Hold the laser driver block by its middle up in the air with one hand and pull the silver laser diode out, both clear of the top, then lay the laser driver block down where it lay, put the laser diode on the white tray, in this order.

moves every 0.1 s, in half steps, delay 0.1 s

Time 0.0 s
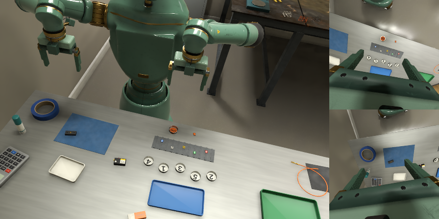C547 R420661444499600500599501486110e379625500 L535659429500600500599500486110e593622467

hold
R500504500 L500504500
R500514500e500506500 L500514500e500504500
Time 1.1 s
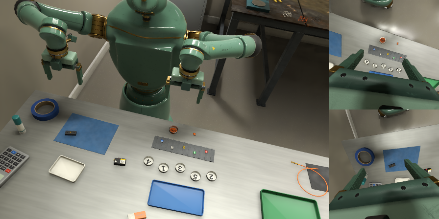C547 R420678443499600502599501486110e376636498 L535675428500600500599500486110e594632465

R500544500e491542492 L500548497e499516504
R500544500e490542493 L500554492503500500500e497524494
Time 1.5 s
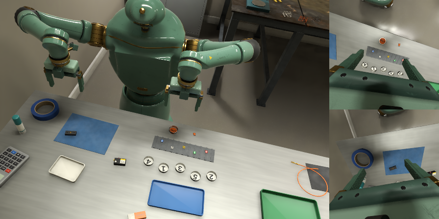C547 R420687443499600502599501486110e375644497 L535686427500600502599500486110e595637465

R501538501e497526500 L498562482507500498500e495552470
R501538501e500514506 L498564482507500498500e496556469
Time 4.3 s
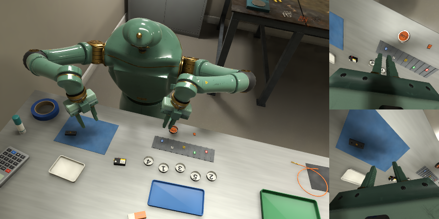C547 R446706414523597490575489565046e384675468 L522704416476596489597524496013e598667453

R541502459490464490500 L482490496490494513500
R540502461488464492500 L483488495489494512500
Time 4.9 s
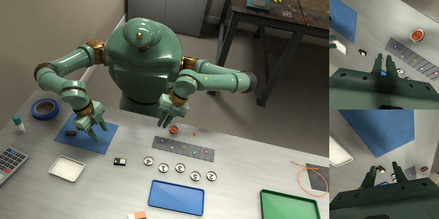C547 R460707400535593492542492590046e396682457 L517701415465591477593536499013e600668453

R547522456491468492500 L489492497493496507500
R546524458490470493500 L489492497493496507500
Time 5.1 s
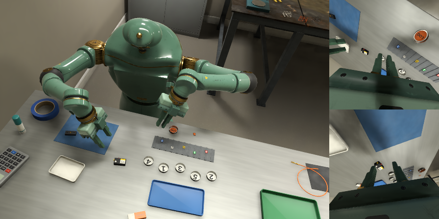C547 R465709395539592494530493595046e402685454 L515700414463589474592539500013e601669454

R541522462490472493500 L490492499493498507500
R536520465491476495500 L493492499494498506500
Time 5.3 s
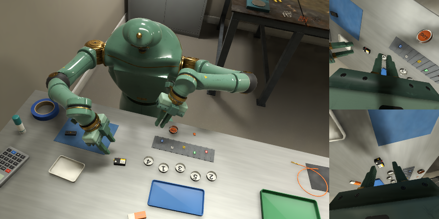C547 R470712391542591496519496598046e409688451 L514700414461587472591541500013e601669454

R529518472493482496500 L493494499496498504500
R523516478494486497500 L493494499497498506500
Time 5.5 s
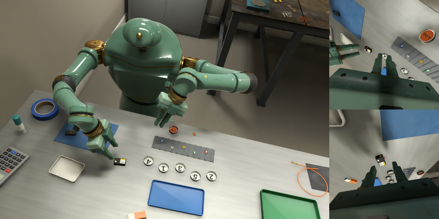C547 R473715387544590498510498599046e415689449 L513699413459586470590543500013e601669454

R514508488496492499500
L499498501499498501500
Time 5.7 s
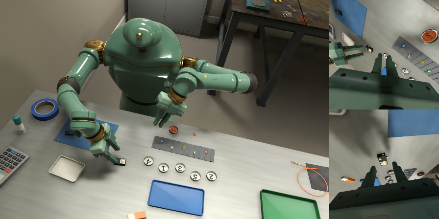C547 R475716385545589499505499600046e420690448 L513698413458585469589545500013e601669454

R500498500
hold
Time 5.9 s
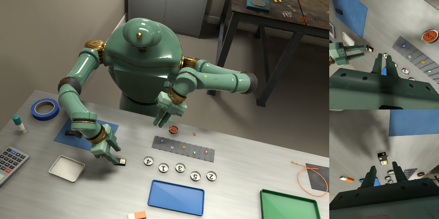C547 R476717385545589498505499600046e421690448 L513699413458585468589545501013e601669454

hold
hold
R499496501
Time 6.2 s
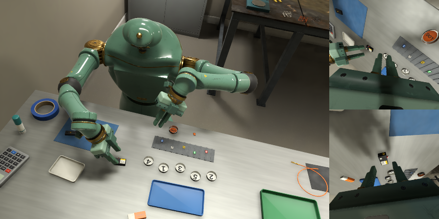C547 R476717385545589498505500600046e421690448 L513699413458585468589545501013e601669454

R499494501 L500496503
hold
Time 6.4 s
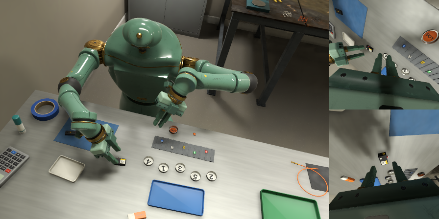C547 R475716385545589498505500600046e421690448 L513699413458585468589545501013e601669454

L500498503
hold
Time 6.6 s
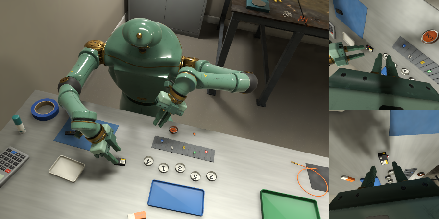C547 R475716385545589498505500600046e421690448 L513698413458585468589545501013e601669454

hold
R507512501
R516524501
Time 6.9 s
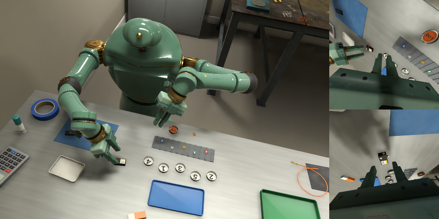C547 R475716385545589498505500600046e421690448 L513698413458585468589545501013e601669454

R520532499
R518532501
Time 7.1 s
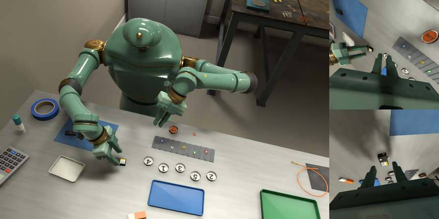C547 R477720385545589498505500600046e421692448 L513698413458585468589545501013e601669454

R516524501
R511516503
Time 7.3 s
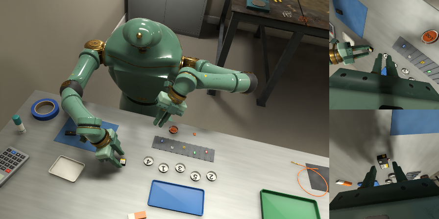C547 R479723385545589498505500600046e422694447 L513698413458585468589545501013e601669454

R506508503
R501502501
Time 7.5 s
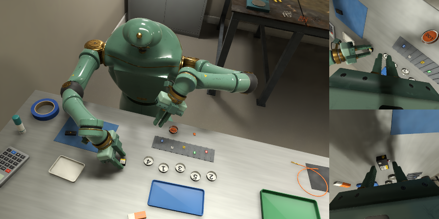C547 R480725385545589498505500600046e423695447 L513698413458585468589545501013e601669454

hold
R500498500500498500460
R499498501500498500460
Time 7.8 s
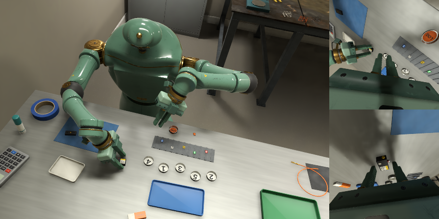C547 R480725385545589498505500600046e423696447 L513698413458585468589545501013e601669454

R500498503500500500460
R500498503500500500490
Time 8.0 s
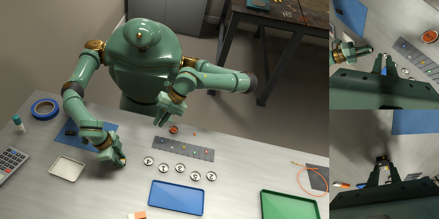C547 R480725385545589499504500600024e423695447 L513698413458585468589545501013e601669454

R500498500500500500490
R500498500499500499490
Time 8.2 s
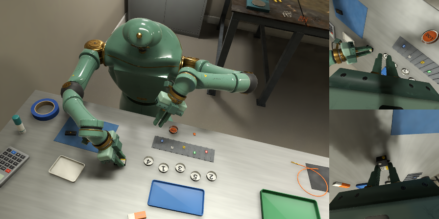C547 R480725385545589499504499600024e423695447 L513698413458585468589545501013e601669454

hold
R500498503500500500500
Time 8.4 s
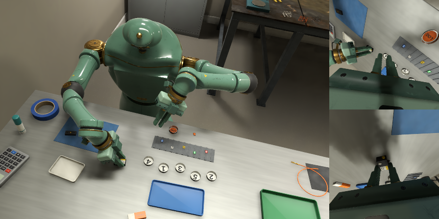C547 R480725385545589498504500600024e423696447 L513698413458585468589545501013e601669454

hold
hold
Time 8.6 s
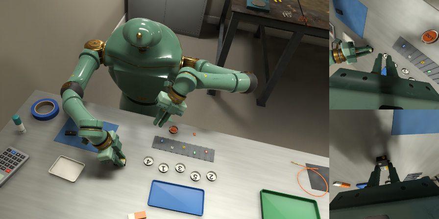C547 R480725385545589498504500600024e423696447 L513698413458585468589545501013e601669454

hold
R499478501
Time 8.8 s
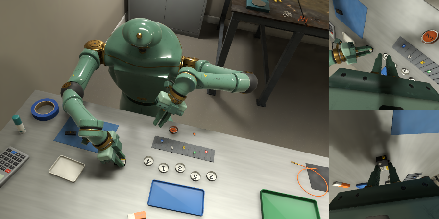C547 R480725385545589498504500600024e423696447 L513698413458585468589545501013e601669454

R499456501501502499500 L499498501499500501500
R501440501506510497500 L493494499496498504500
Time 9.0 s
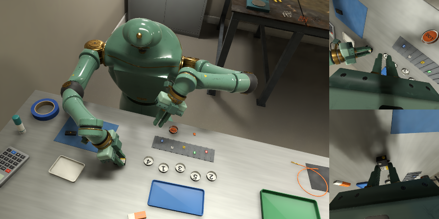C547 R480722385546589498504500600024e423695447 L512698413458585468589545501013e601669454

R500436500510518495500 L484490493492496509500
R499444499514524494500 L474486489486494515500
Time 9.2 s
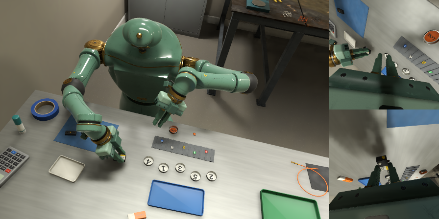C547 R480716384547588499509497600024e424691447 L512698413456583466588547501013e601669454

R497454500515530493500 L467482488484490520500
R497462500517532491500 L461480485481488523500
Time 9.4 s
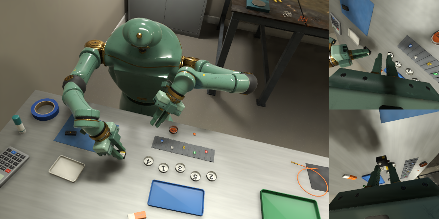C547 R480710384549587499519491598024e426687448 L508696411453579460585552501013e601670453

R499462499517532491500 L459478483478488526500
R499462499517532491500 L457476484477488527500
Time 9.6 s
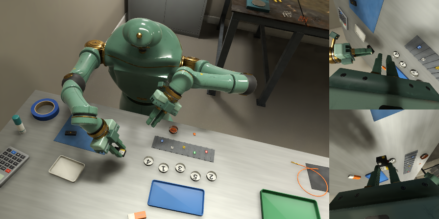C547 R480706384551586498530484594024e426685448 L504694410448571453581559501013e601670453

R499462499517532491500 L459474483477488527500
R496464499517530491500 L459474483477486527500
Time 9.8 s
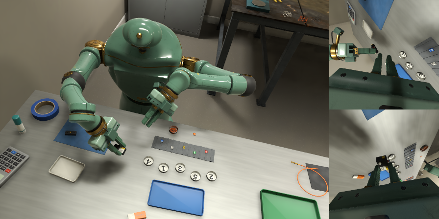C547 R480703384554584497541478589024e426683448 L500692408444561445574567499013e600671452

R499468499515528493500 L459478483477488525500
R499472499513524493500 L456484477479490522500
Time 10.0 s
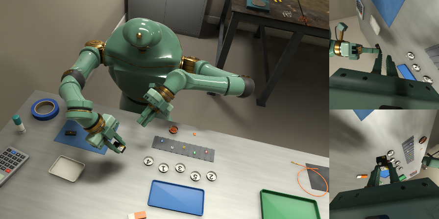C547 R479699383556583496549471582024e425681449 L495689406441551437567574497013e598672450

R499474499511520494500 L455494469485492519500
R497480500510516495500 L458506463490494513500
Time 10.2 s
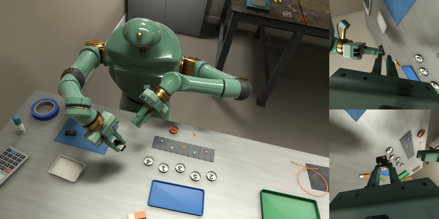C547 R479696383558582494555466576024e425679449 L490688403440542432562578494013e595673447

R500484500506514497500 L465514464
L472514471
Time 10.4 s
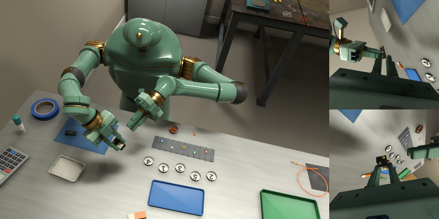C547 R479694383558581494559463571024e426678449 L486689399439538430559581493013e591675444

L480510478
R500498503 L491504489
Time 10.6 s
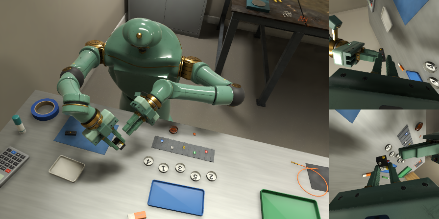C547 R479694383559581493561462570024e425678450 L483691396439538430559581493013e588677441

hold
L500498503
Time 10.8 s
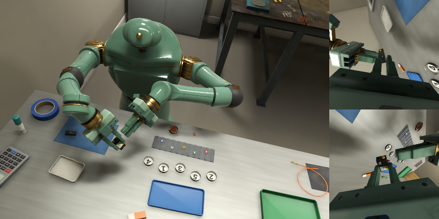C547 R479694383559581493561462570024e425678450 L482691394439538430559581493013e587677440

hold
hold
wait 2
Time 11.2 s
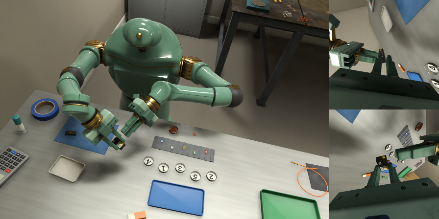C547 R479694383559581493561462570024e424678450 L482691395439538430559581493013e587677440

R501498501
hold
hold
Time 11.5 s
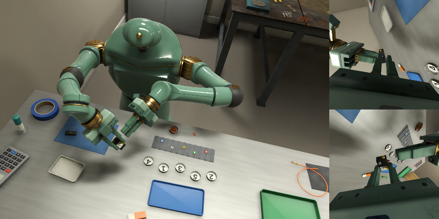C547 R479694383559581493560462570024e425678450 L482691395439538430559581493013e587677440

R500498503
hold
L496498496
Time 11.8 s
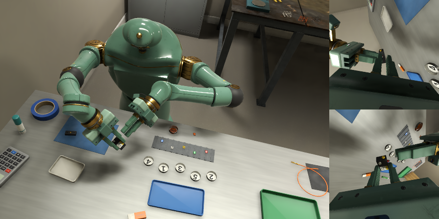C547 R479694383559581493560462570024e425678450 L482691395439538430559581493013e587677440

L490496485
L487498479
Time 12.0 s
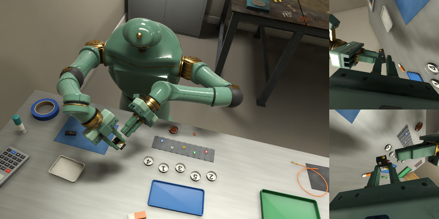C547 R479694383559581493561462570024e424678450 L482691394439538430559581493013e586677440

L487502482e484498493
L491502489
